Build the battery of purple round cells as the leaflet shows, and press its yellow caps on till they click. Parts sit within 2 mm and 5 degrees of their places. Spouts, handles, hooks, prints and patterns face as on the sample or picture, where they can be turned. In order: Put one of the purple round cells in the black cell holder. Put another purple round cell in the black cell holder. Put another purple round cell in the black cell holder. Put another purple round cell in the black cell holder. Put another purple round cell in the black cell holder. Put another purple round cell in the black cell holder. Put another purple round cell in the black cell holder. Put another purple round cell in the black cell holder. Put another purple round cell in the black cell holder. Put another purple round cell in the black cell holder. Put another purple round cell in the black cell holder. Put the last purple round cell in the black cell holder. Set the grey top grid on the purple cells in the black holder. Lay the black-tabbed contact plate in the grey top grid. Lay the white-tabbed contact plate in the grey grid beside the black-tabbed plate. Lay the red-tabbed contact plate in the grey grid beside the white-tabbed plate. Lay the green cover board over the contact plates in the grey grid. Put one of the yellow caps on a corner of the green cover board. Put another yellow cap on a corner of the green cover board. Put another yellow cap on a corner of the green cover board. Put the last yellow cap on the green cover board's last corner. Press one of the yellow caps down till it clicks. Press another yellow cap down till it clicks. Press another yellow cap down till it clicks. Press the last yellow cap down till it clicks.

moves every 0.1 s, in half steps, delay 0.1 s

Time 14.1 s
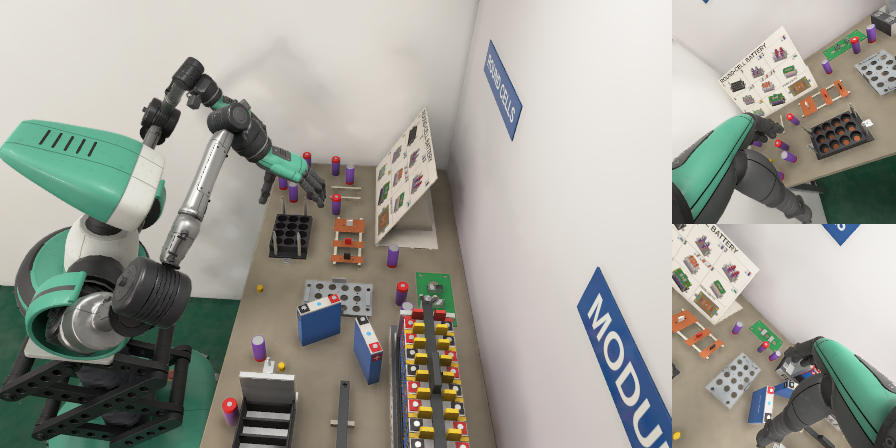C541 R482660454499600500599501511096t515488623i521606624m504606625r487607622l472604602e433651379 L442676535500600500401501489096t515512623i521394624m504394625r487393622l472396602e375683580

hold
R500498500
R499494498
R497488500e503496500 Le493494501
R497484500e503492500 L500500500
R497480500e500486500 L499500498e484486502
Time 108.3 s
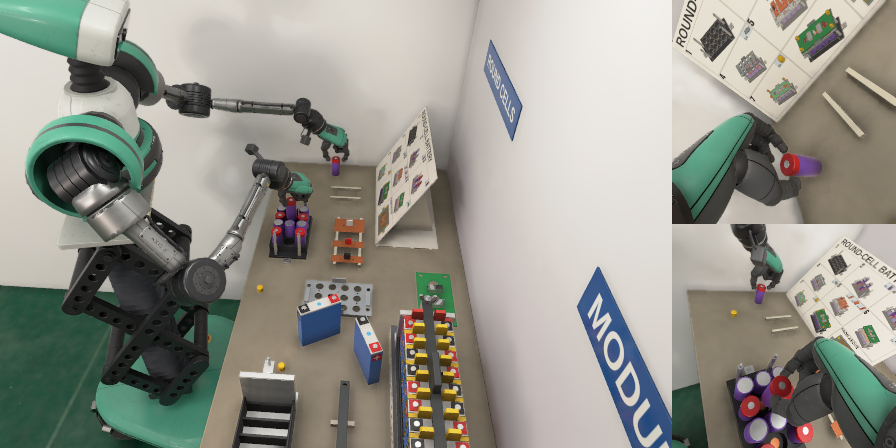C541 R474718524482596520575501566013t515528624i515567625m506544563r490543556l478542551e434690421 L507732604502596527400500507021t515479625i515429626m506457574r490460566l479461559e398677595

R500546500 Lt500495500i500506500
R500544500 Lt500495500i500506500
R500542500 Lt500497499i500504499
R500530500 Lt500490498i501510497m500500498r500500498l500499499
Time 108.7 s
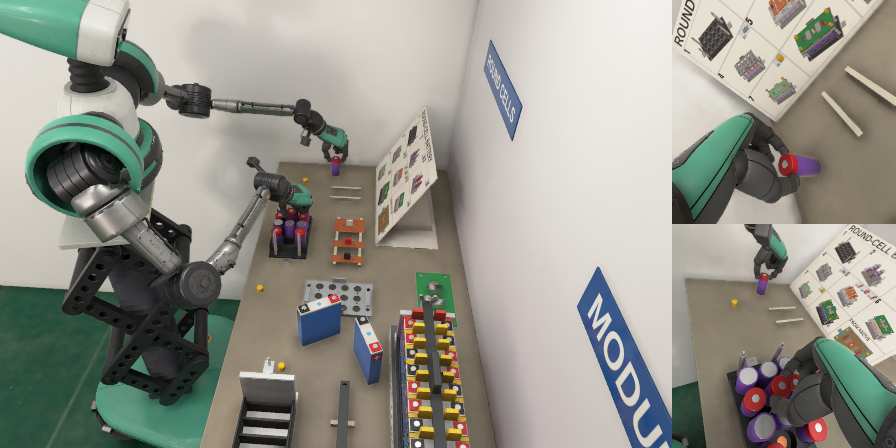C541 R474728524482596520575501566013t515528624i515567625m506544563r490543556l478542551e431692420 L507732604502596527400500507015t515476625i515434626m506457574r490460566l479461559e398677595

Lt501484495i502516494m500500497r500500497l501500497
Lt501482495i503517494m500500497
Lt501481495i503518495m500500497r500500497l501499497
Li503517495m500500497r500500497l501500497
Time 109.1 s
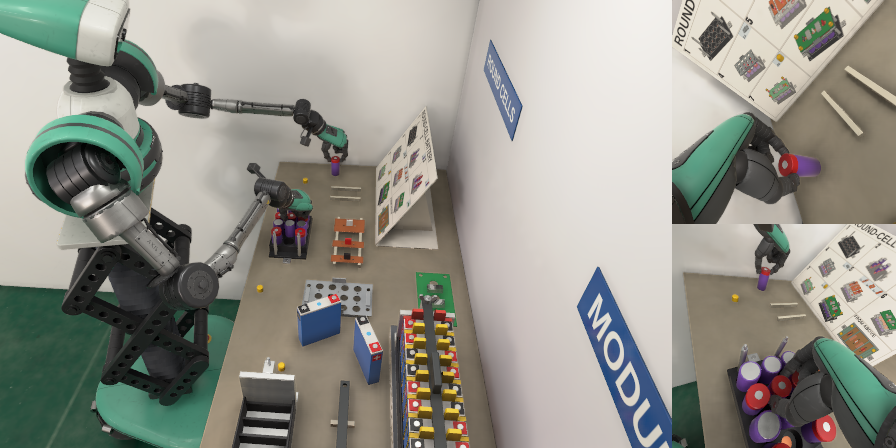C541 R474731524482596520575500566013t515528624i515567625m506544563r490543556l478542551e430693420 L507732605502596527400500507014t515475624i515436625m506456572r490460564l479461557e398677595

R500504497t500508498i502492498 L500488500m500500497r500500497l500500498
Rt499500500i500499500 L499468498m500500497r500500497l500500498
Rt500499500i500501500 L495444491501502502500
Rt500499500i500502500 L492422476501506502500i502518494m500500497r500499497l500499498e493476523
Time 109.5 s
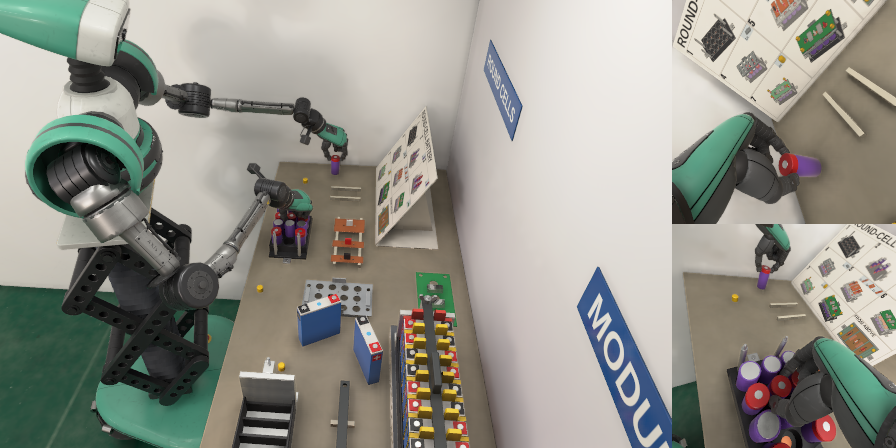C541 R474731524482596520575500566014t515527624i515568625m506544563r490543556l478542551e430693420 L507730604502596527400500507014t515475624i516436626m506456568r490460560l479461554e398676596

Rt500498500i500502500 L483416455500510500500e487476525
R500500500t500498500i500503500 L474426431498516501500m500500497l500499498e483482521
R500490500t499494500i499507500m500499504r500500503l501498502 L468446413498520501500r499499499
R502470499t499493500i499508500m500500506r500499504l500499503 L463462404498522501500
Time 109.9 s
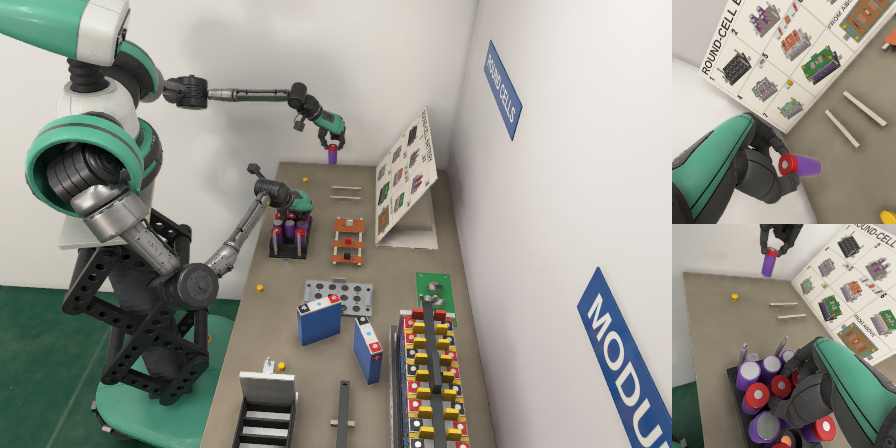C541 R474731524482596520575500566016t516525624i515569625m506544563r490543556l478542551e430693420 L504715596504596527401500513014t515475624i515436626m507456565r491459557l479460552e395672600

R512452486t500493500i500507500m500500506r500498507l501498506e520484487 L461474398500524503500m500499499r500499499l500499499
R527440463t500496500i500503500m500500506l500499504 L461482398500526503500
R546444439t501500500i500498500m500499505r500501503 L460486397498526501500
R560460420t500501500r500500502l500500502 L460486397500528500500r499498499
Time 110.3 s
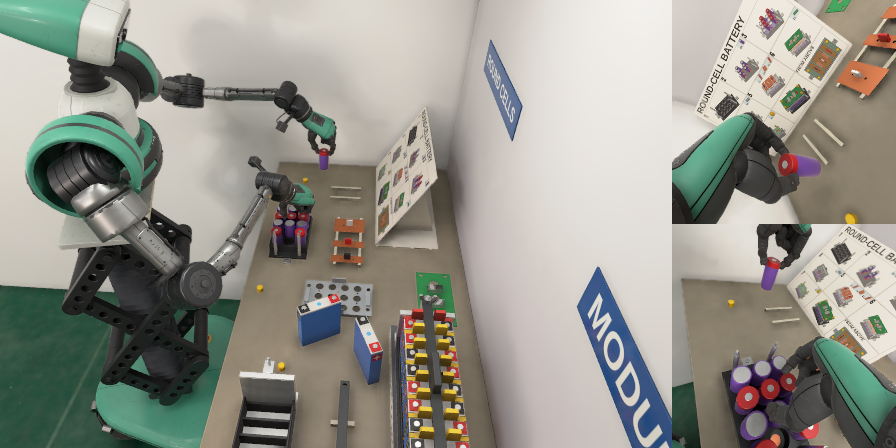C541 R477723521482596520575500566027t515518624i515577625m506544570r490541563l479540556e433690418 L497709576508596526404499530014t515475624i515436626m507456563r490458556l478459551e393672601

R567478410t500502500m500500502r500500502 L459486395500528500500
R570492407498500501500r500499502 L460486397498528501500
R570502410l501500501 L461486398498528501500
R566512416 L461486398498528501500
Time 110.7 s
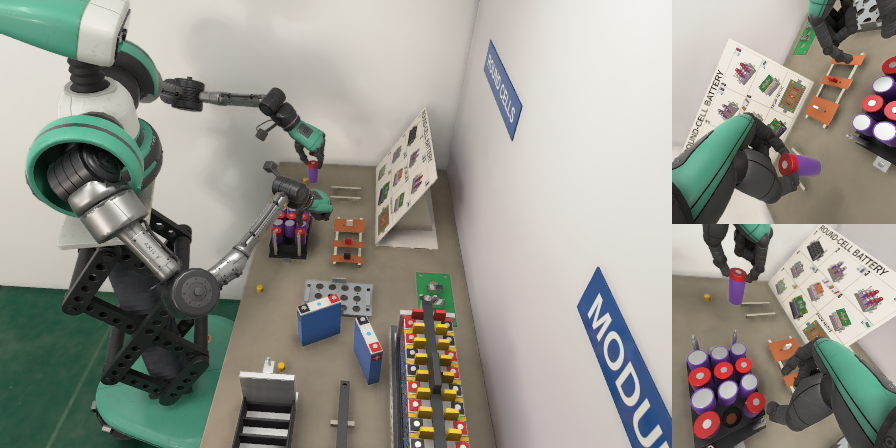C541 R490718504482596520575501566024t515519624i515575625m506543574r490541565l478540558e435684407 L489706555513596525412500547014t515475624i515436626m507455563r490457556l478458550e393675600

R554524430r500500501 L461486398498526501500
R534532453l500499501 L461486398500524500500
R516530475 L461490398500524500500
R505516491 L461496398498524501500
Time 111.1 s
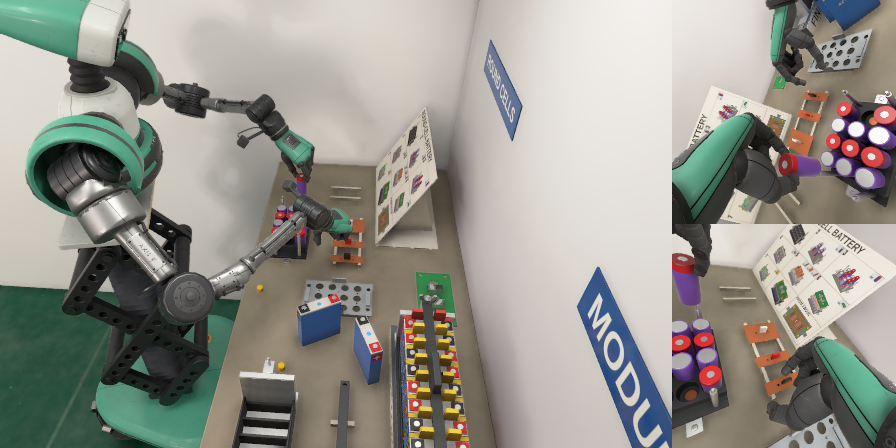C541 R501722490482596519575501566024t515520624i515574625m506543574r490540566l479539559e435682402 L482704534517596522422499563014t515475624i515436626m507455563r490457556l478458550e397678595

L462510403498520501500
L465526410500518500500
L473540433500512500500
L485546461
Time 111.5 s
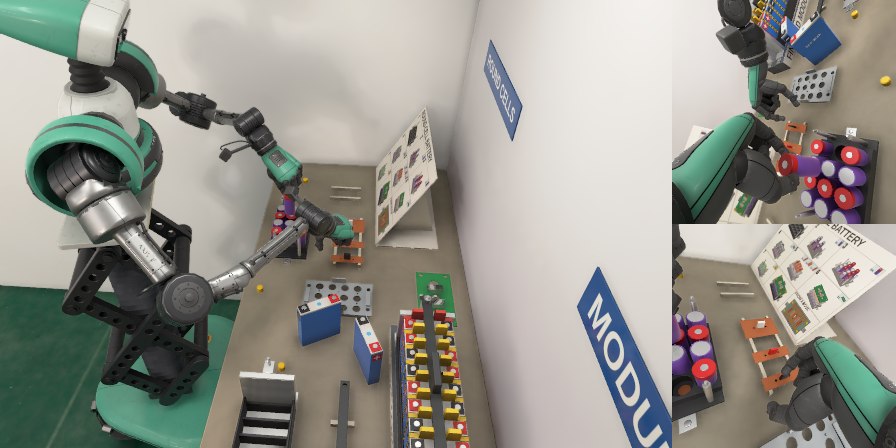C541 R502724488482596519575501566024t515520624i515574625m506543574r490540566l479539560e434682402 L476705516519596519431499573014t515475624i515436626m507455563r490457556l478458550e402682587

L493536485
L496518495
hold
hold
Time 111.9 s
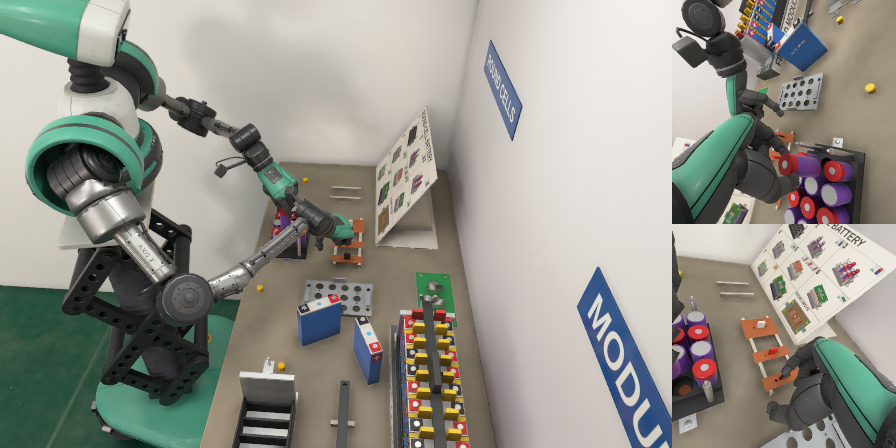C541 R502724488482596519575501566024t515520624i515574625m506543574r490540566l479539560e434682402 L473713509520596519434499575014t515475624i515436626m507455563r490457556l478458550e400686585

hold
L506500498
L512504496
L510516497
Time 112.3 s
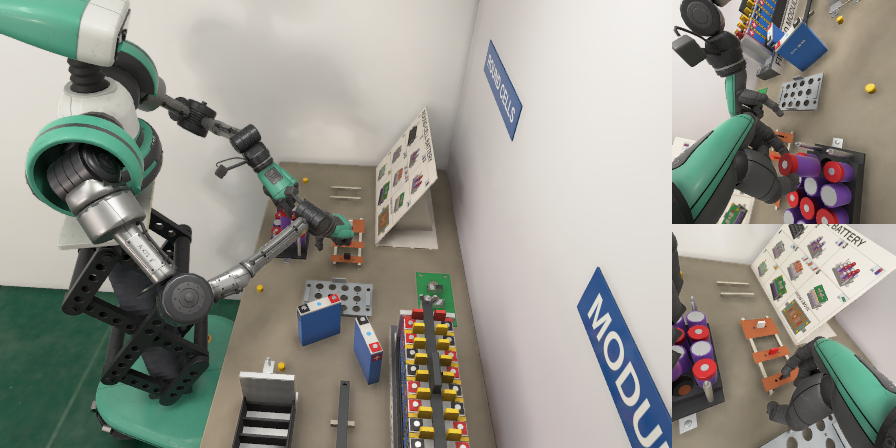C541 R502724488482596519575501566024t515520624i515574625m506543574r490540566l479539560e434682402 L474713508520596518434499575014t515475624i515436626m507455563r490457556l478458550e401686585

L504530499
L500542500
L498544501499500498500
L498546501
